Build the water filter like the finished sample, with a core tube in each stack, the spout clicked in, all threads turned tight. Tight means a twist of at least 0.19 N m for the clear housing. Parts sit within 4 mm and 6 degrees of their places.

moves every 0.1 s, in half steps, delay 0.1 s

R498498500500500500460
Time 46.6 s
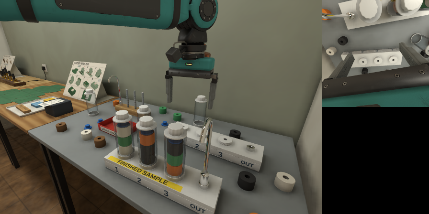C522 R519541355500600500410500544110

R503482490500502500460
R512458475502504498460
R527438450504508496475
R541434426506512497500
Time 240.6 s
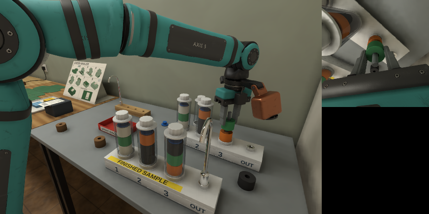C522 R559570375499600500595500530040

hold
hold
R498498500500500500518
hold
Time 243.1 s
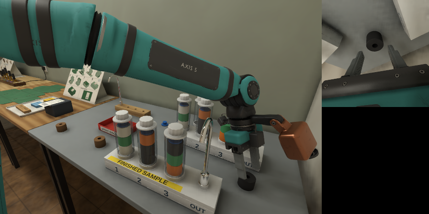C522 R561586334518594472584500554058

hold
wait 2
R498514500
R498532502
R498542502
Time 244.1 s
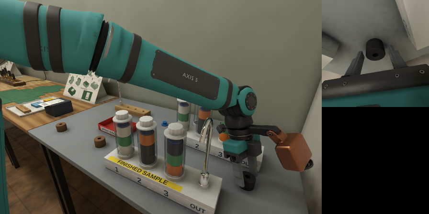C522 R561594335518594472584500554048

R498502500500500500460
R498500500500500500490
R498500500500500500490
R498500500500500500490
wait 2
R498494500
R498466500
R498430502
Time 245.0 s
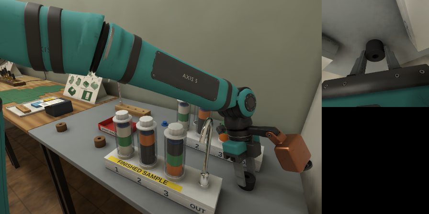C522 R561594335518594472584500554041

R497392510500498500500
R496376524
R496372544500494500500
R496376562500492500500
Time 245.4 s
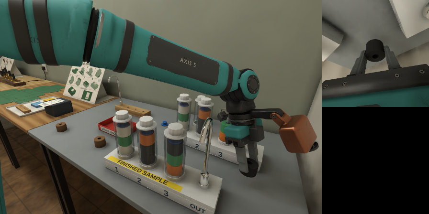C522 R561577337518594472584500555041

R494384578500490500500
R493394592500488500500
R492404602500488500500
R494414608500486500500
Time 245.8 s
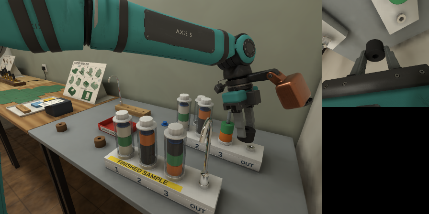C522 R561557351520594473580500560041

R493430610502486500500
R494450606502486500500
R494482582502490500500
R495512552
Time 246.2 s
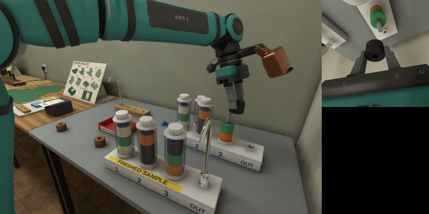C522 R560546370522594475575500566041

R496522522
R495512506500498498500
hold
hold
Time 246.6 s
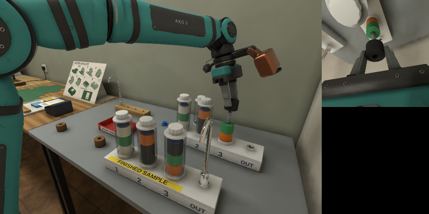C522 R560549375522594475574500567041

R498498498500500500500
hold
hold
hold
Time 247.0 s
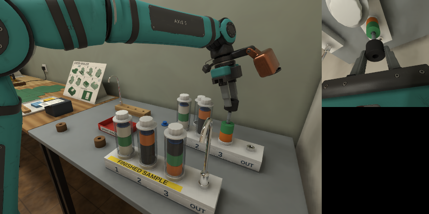C522 R560549374523594475574500568041

R498496498
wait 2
R498510500
R498526500
R498548500
R496562500
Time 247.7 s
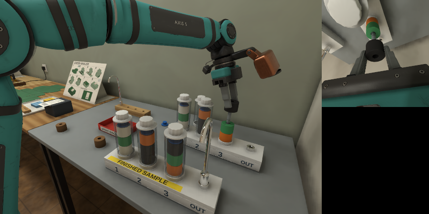C522 R560552374523594475574500568041

R496560500
R496548500
R498526498
R498510498
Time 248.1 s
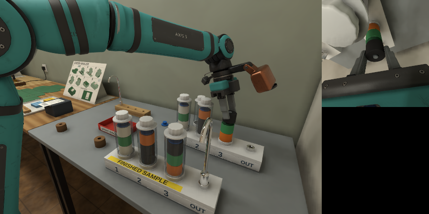C522 R560562375523594475574500568041

hold
hold
R498498500500500500517
hold
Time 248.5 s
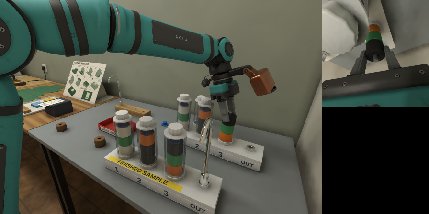C522 R560563374523594475574500568049

hold
hold
R496478500
R496446500
R489412507500496500500
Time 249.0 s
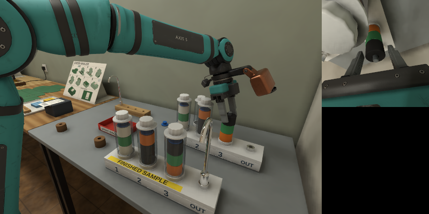C522 R560562375523594475574500568058

R474392518502490500500
R452394540502482502470
R428408559504472504500
R412428576504464504500
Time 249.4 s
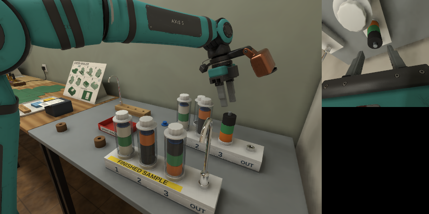C522 R555544379524595478569500573033

R402444583505458507500
R397454586505456507500
R395462588503456506500
R393470590503456506500
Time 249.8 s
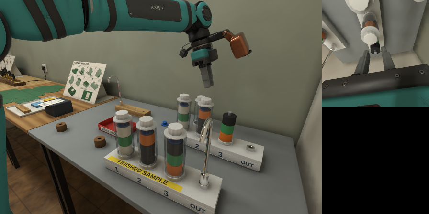C522 R539535393525596486549500587028

R391474590503456506500
R391478590503456508500
R391482592503456508500
R390486594503454508500
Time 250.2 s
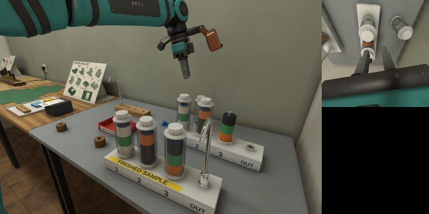C522 R520531409524597494524501597028

R388486594503454508500
R389488592501454508500
R389490592501456510500
R391494592499456510500
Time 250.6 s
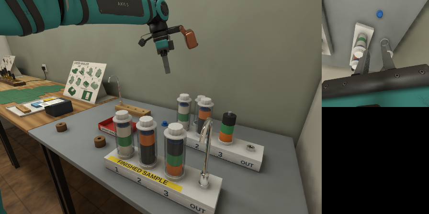C522 R502528425520598500497500600028

R391496590499454510500
R391498590499454508500
R389498590499454508500
R389500590499456508500
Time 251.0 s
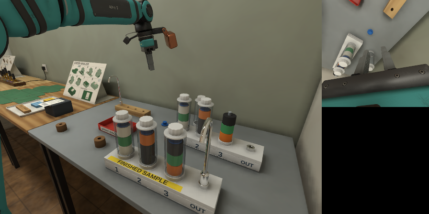C522 R483528441515599504470501595028

R389502592497456508500
R391506590497454508500
R389506590497454508500
R391508588497454508500
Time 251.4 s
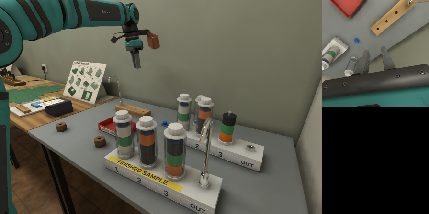C522 R464528457510599505445501584028

R391510588495456508500
R393516588495456508500
R395522586495456506500
R408528574495462506500
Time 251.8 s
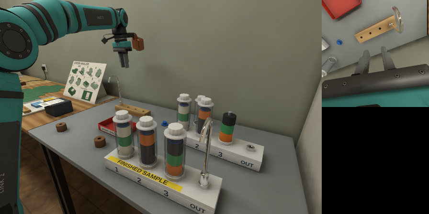C522 R445530473505600504425501566028

R433536552498472504500
R463534529
R485522509500494502500
hold
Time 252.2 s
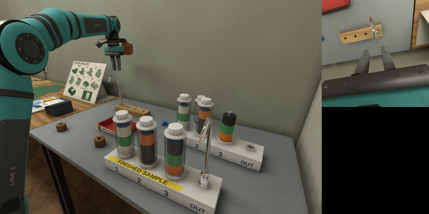C522 R434537482502600503415501553028

hold
R502498498
hold
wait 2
R504496496
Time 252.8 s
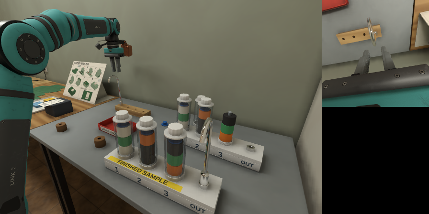C522 R434537482502600502415500553028

hold
hold
hold
hold
R498526496
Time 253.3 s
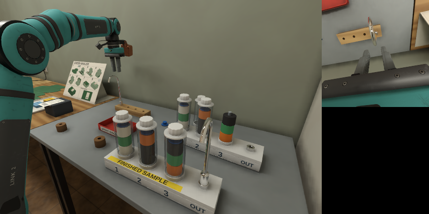C522 R434537482502600502415500553028

R499558494500502500500
R499592494
R500602496502504500500
R502592498
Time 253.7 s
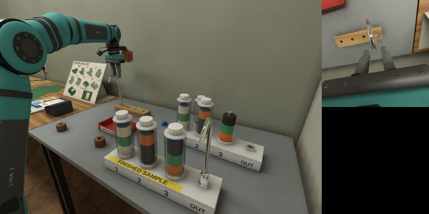C522 R434550481502600502416500554028

R502570498
R502540500
R500520498500500500472
R500506498
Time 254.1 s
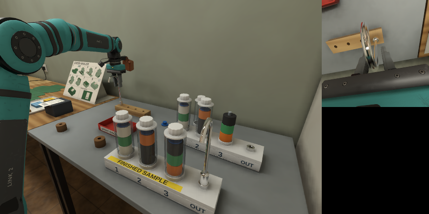C522 R434560482502600503416500554019

R500502498
hold
hold
hold
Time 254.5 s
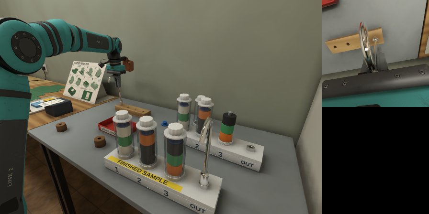C522 R434560482502600503416500554010

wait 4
R502480496
R502458496
R503424494
R507400493
